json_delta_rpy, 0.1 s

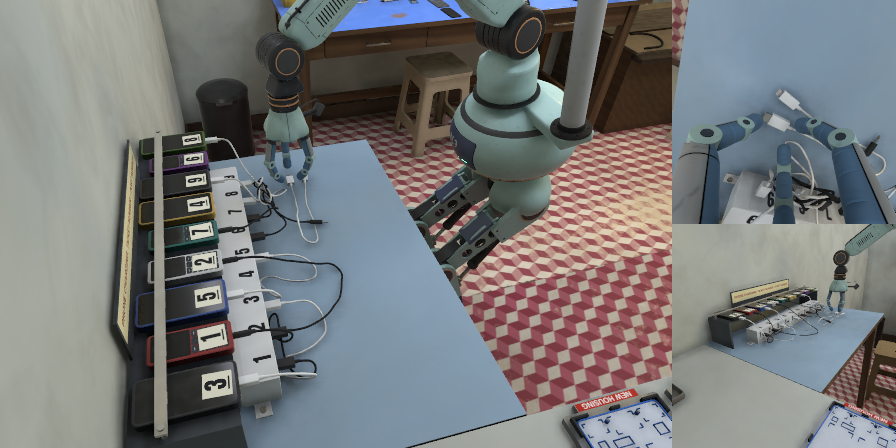R 532 169 35, 0 6 -100, 1 100 6, 39, tips 0 -35 147, 20 12 149, -21 12 149. Base. Camera 655 1061 672, -18 -73 -66, -97 25 0

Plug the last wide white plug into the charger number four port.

{"arm": {"grip": 0.20, "index": {"index_x": -2.3, "index_y": -1.4, "index_z": -0.4}, "middle": {"middle_x": 2.0, "middle_y": -2.1, "middle_z": -1.2}}}
